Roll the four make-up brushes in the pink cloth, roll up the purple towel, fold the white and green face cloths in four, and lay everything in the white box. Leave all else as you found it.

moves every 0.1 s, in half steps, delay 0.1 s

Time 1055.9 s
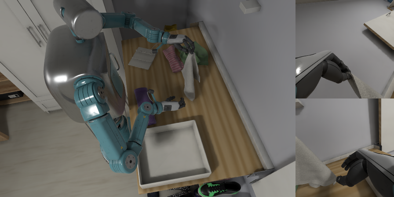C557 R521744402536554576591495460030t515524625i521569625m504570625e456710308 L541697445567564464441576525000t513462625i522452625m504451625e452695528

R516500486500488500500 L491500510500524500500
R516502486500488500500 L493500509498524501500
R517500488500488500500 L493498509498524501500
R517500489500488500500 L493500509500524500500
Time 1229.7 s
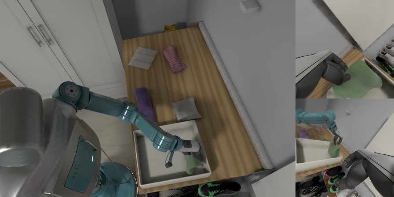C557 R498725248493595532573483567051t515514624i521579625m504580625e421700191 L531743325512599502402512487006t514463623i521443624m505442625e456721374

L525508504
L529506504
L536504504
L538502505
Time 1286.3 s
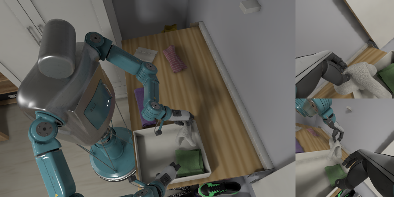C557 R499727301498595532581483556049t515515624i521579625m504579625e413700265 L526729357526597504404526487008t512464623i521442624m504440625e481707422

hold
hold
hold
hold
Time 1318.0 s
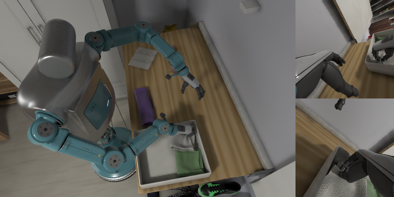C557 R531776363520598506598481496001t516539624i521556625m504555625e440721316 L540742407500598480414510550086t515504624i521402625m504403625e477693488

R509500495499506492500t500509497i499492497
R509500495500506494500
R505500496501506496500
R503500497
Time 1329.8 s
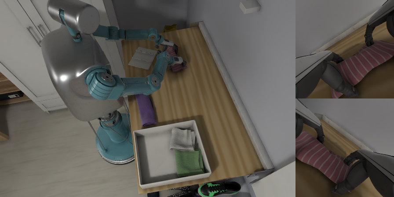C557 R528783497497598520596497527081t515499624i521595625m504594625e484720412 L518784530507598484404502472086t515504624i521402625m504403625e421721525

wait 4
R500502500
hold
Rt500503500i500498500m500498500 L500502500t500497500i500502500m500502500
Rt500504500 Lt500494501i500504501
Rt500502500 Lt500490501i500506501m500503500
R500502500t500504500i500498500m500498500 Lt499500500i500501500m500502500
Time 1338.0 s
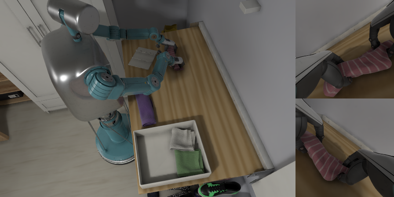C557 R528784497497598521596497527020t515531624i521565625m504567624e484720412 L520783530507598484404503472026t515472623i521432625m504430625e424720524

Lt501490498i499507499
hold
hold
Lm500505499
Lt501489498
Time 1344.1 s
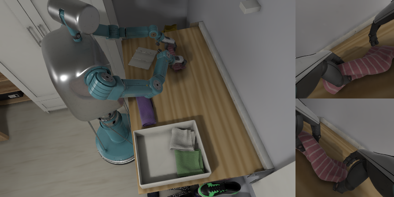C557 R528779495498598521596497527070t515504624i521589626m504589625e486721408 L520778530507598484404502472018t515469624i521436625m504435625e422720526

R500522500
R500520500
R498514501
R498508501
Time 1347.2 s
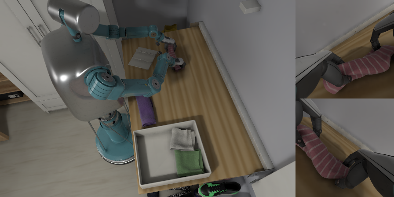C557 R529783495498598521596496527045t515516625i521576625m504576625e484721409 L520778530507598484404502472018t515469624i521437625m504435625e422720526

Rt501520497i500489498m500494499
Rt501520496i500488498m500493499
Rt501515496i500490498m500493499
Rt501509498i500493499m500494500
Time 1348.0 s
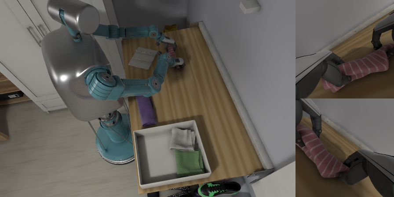C557 R529784495498598521596496527014t516535622i521563624m504565624e484721410 L520778530507598484404502472018t515469624i521437625m504435625e422720526

R500502500i500500501m500500501
Rt500496502i500501501m500501501
Ri500503501m500502501
R500504500t500505499i500498499m500500501
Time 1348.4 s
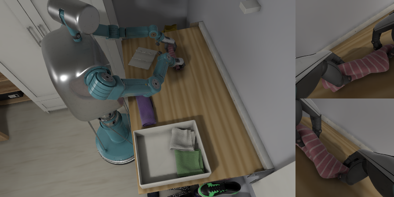C557 R529784495498598521596496527019t516531624i521565625m504564624e484721410 L520778530507598484404502472018t515469624i521437625m504435625e422720526

Rt501513497i500493498m500497500
R500502500t501514496i499491498
Rt501514495i499491497m500496499
R502502499t501513495i499490497m500496499
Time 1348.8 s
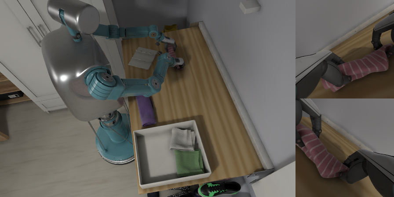C557 R529784495498598521596496527008t515539622i521562624m504561624e484721410 L520778530507598484404502472018t515469624i521437625m504435625e422720526

Ri500489497
R503502501t502512496
Rm500498500
R500504500t502513495
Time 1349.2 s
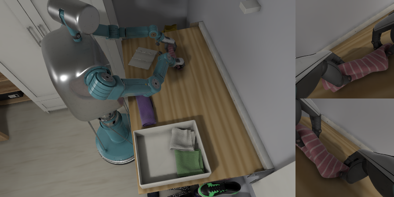C557 R529784495498598521596496527006t515539622i521562625m504559623e484721410 L520778530507598484404502472018t515469624i521437625m504435625e422720526

Ri499488496m500498499
Rt502514495m500498499
hold
hold
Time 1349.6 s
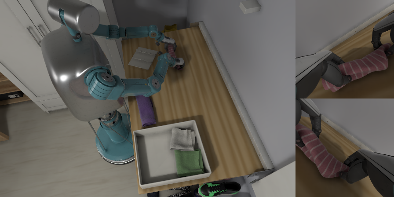C557 R529784495498598521596496527005t515540622i521562625m504558623e484721410 L520778530507598484404502472018t515469624i521437625m504435625e422720526

hold
R500504500
hold
hold
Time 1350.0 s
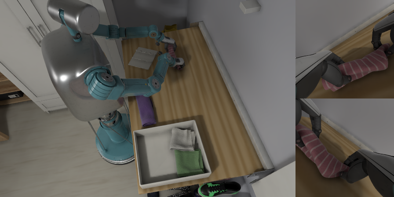C557 R529784495498598521596496527005t514540622i521562625m504558623e484721410 L520778530507598484404502472018t515469624i521437625m504435625e422720526

R500498500
R500496500
R500494500
R500492500m500497499
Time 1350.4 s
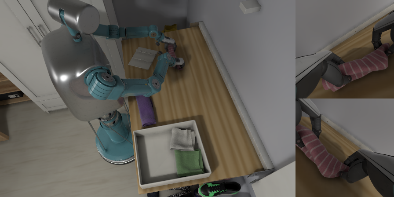C557 R529783495498598521596497527004t515541622i521561625m504559623e485721410 L520778530507598484404502472018t515469624i521437625m504435625e422720526

Rt502511496i500490497m500498500
Rt502505498i500495498m500499500
R500498500t501500501i500498500m500501501
hold
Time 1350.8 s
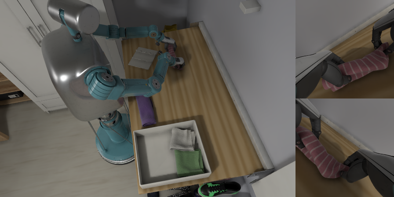C557 R529782495498598521596496527004t515541623i521559624m504560625e485721409 L520778530507598484404502472017t515469624i521437625m504435625e422720526

hold
Rm500498500
Rt500503499i500498500
hold
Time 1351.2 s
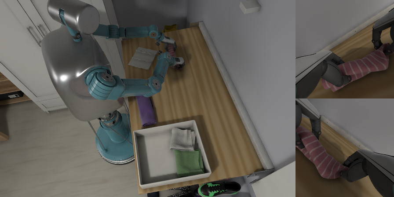C557 R529782495498598521596496527004t515540623i521558625m504559625e485721409 L520778530507598484404502472017t515469624i521437625m504435625e422720526

Ri500497499
R500498500m500498499
R500494500
R499490498
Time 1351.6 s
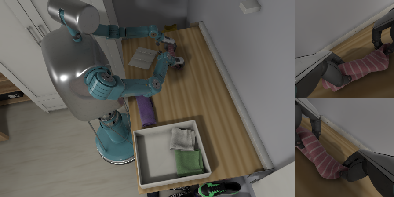C557 R529781495498598521596497527003t515540623i521558625m504559625e485721409 L520778530507598484404502472017t515468624i521437625m504435625e422720526

R499486498t501504499
R500486500t501505498i500497499
R498486501t501506498i499496499m500498499
R498484501t501507498
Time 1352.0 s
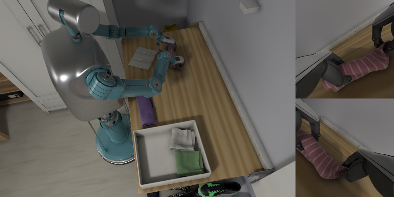C557 R529779495498598521596497527002t515541623i521558625m504558625e486721408 L520778530507598484404502472017t515468624i521437625m504436625e422720526

R498486501t501508497i499495498m500497499
R500486500t501509497i500494498
R500486500t501510497i500493498
R500484500t501510496m500496499
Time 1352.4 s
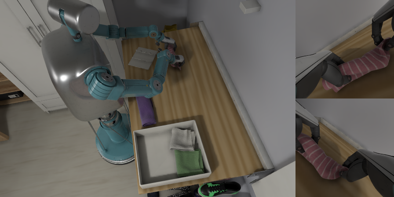C557 R529776495498598521596496527002t515541623i521557625m504558625e487720407 L520778530507598484404502472017t515468624i521437625m504436625e422720526

R498486501t501512495i500492497
R498486501t502513495i499491497m500495498
R498486501t502514495
R498486501t502515494i499490496m501495498
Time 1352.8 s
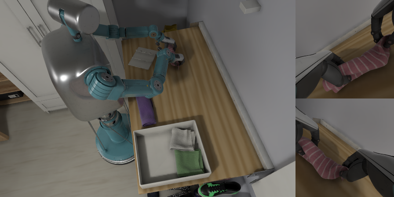C557 R529773495498598521596496527001t515541623i521557625m504558625e487720407 L520778530507598484404502472017t515468624i521437625m504436625e422720526

R498488501t502516494i500489496m501494498
R499488503
R499492503
Rt502517493
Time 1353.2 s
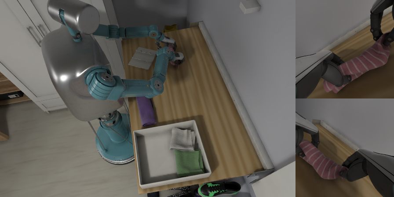C557 R528771495498598521596496527001t515541623i522556625m504557625e488719407 L520778530507598484404502472017t515468624i521437625m504436625e422720526

hold
hold
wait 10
L500502500
Lt501499500i500501500m500501500
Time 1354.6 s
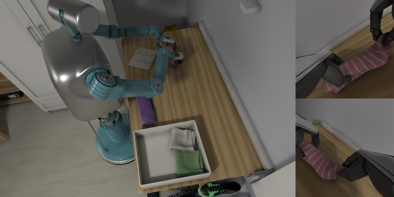C557 R528771495498598521596496527001t515541623i522556625m504558625e488719407 L520778530507598484404502472017t515468624i521437625m504436625e422720526

Lt500504501i500497501m500497500
Lt500506501i500496501m500496500
Lt500506500i500496500
Lt500504500
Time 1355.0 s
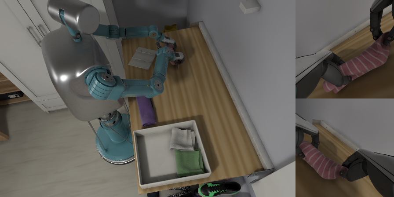C557 R528771495498598521596496527001t516541623i522556625m504558625e488719407 L520778530507598484404502472024t515472624i521433626m504433625e422720526

L500500500
hold
Lt500502500i500497500m500498500
hold
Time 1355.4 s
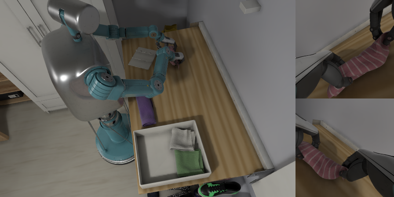C557 R528771495498598521596496527001t516541623i522556625m504558625e488719407 L520778530507598484404502472029t515475624i521431625m504431625e422720526

Lm500498500
hold
Lt500503500i500498500m500497500
Li500498500
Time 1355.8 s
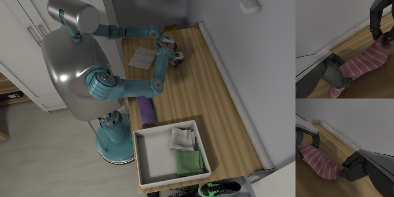C557 R528771495498598521596496527001t516541623i522556625m504558625e488719407 L520778530507598484404502472032t515477624i521429625m504429625e422720526

L500502500
hold
Lt501503500i500497500m500497500
hold
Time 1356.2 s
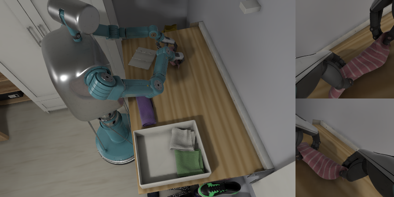C557 R528771495498598521596496527001t516541623i522556625m504558625e488719407 L520779530507598484404502472038t515480624i521427625m504426625e422720526

hold
Lt500501500
Lt500503500i500497500m500497500
hold
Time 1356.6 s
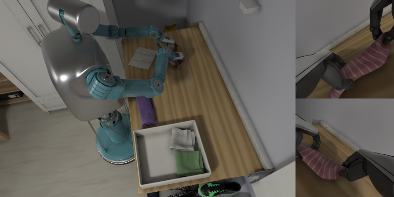C557 R528771495498598521596496527001t516541623i522556625m504558625e488719407 L520779530507598484404502472043t515482624i521424625m504424625e422720526

hold
L500502500
Lt500503500i500497500m500497500
hold
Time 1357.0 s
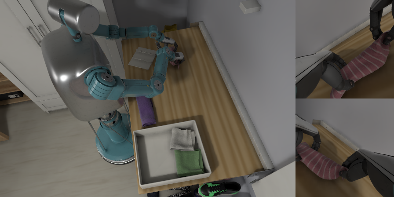C557 R528771495498598521596496527001t516541623i522556625m504558625e488719407 L520779530507598484404502472048t515485624i521421625m504421626e422720525

L501502497t500503500i500497500
L501502496502498499500t500505500i500496500m500496500
L502504493t500503500m500497500
L501504491501500497500t500506500i500495500m500495500
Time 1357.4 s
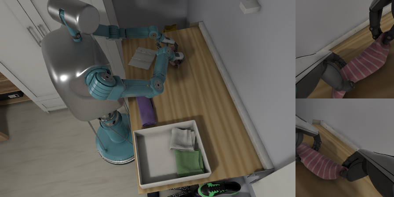C557 R528771495498598521596496527001t516541623i522556625m504558625e488719407 L520779530507599484404503471056t515489624i521418625m504417626e422720525

L503506490t500503500i500498500m500498500
L501508491t500504500i500496500m500496500
L501510491
L501512491
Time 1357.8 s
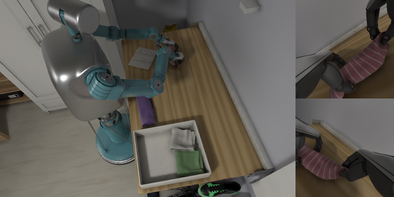C557 R528771495498598521596496527001t516541623i522556625m504558625e488719407 L521781528508598485404504471064t515493624i522413625m504413625e422721524

L502514493
L501514496
L501510497
L501504497
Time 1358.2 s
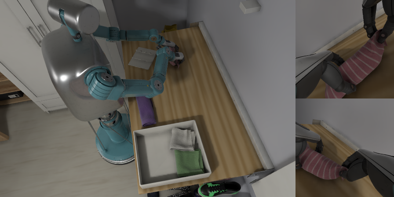C557 R528771495498598521596496527001t516541623i522556625m504558625e488719407 L521784526508598485404504472067t515494624i522412625m504412625e423722522

hold
hold
Lt501500500
hold
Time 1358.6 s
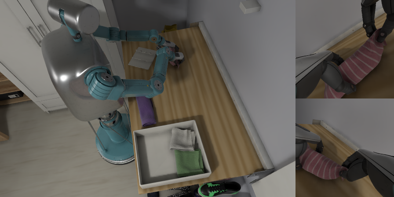C557 R528771495498598521596496527001t516541623i522556625m504558625e488719407 L521784526508598485404504472067t515494624i522412625m504412625e423722522

hold
R500496500 Li500501500m500501500
R499494503 Lt500499500m500500499
R499492503 Lt500495500i499503500m500502500
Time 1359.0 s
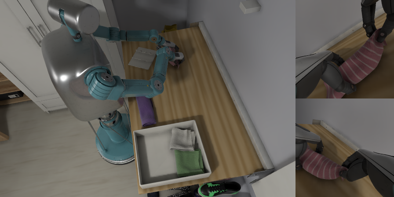C557 R528770495498598521596496527001t516541623i522556625m504558625e488719407 L521784526508598485404504472067t515494624i522412625m504412625e423722522

R498490505 Lt500489500i499506500m500503500
R498490505 Lt501483499i499511500m500506500
R498488505 Lt501481498i500512499m500507499
R499488504 Lt501487498i500509499m500507499
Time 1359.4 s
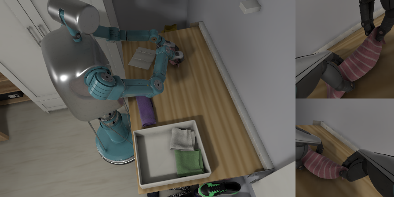C557 R528768496498598521596497527001t516541623i522556625m504558625e488719407 L521784526508598485404504472045t516480624i521422625m504418625e423722522

R499488504 Lt500494499m500506499
R498490505 Lt499501500i500501500m500502500
R498490505 Lt499507502i500497501m500500501
R497490503 Lt499512502i500493501m500497501
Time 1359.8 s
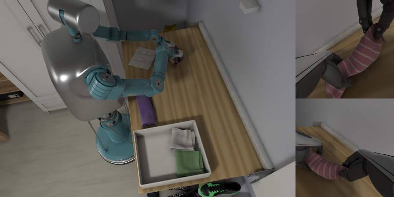C557 R527766497498598521596497527001t516541623i522556625m504558625e488718408 L521784526508598485404504472036t516476623i521426625m504422624e423722522

R497490503 Lt500508501i500496501m500499501
R499492503 Lt500507500i500497500m500498500
R499494503 Lt500505500m500499500
Lt500504500
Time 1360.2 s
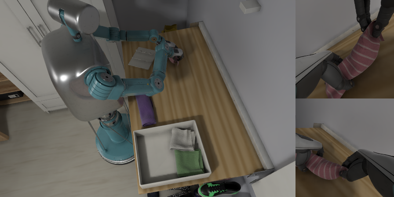C557 R527764498498598521596496527001t516541623i522556625m504558625e488718409 L521783526508598485404504472050t515485624i521420626m504420625e423722522

Lt500504500
hold
hold
Lt500501500
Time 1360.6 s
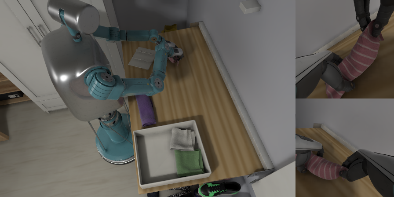C557 R527764498498598521596496527001t516541623i522556625m504558625e488718409 L521783526508598485404504472054t515489624i521420625m504420625e423722522

hold
Lt499500500
hold
Lt500499500
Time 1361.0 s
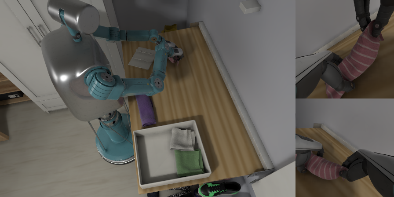C557 R527764498498598521596496527001t516541623i522556625m504558625e488718409 L521783526508598485404504472054t515488624i521420625m504420625e423722522

L500502500
L500504500
Lt500498500
L500506500
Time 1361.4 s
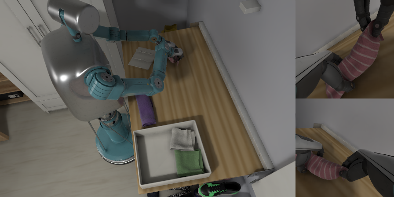C557 R527764498498598521596496527001t516541623i522556625m504558625e488718409 L521784526508598485404504472053t515488624i521420625m504420625e423721522

Lt500499500
Lt500493500i500504500m500502500
Lt501486499i500508499m500504499
Lt501482498i500511499m500506499
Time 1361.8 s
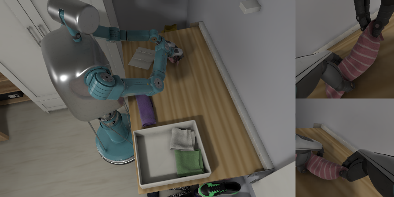C557 R527764498498598521596496527001t516541623i522556625m504558625e488718409 L521784526508598485404503472048t515485624i521423625m504421625e423721522

Lt501483498i500510499m500506499
L502504499t500488498i500508499m500506500
Lt500491498i500507499m500507500
L500504500t500495499m500506500
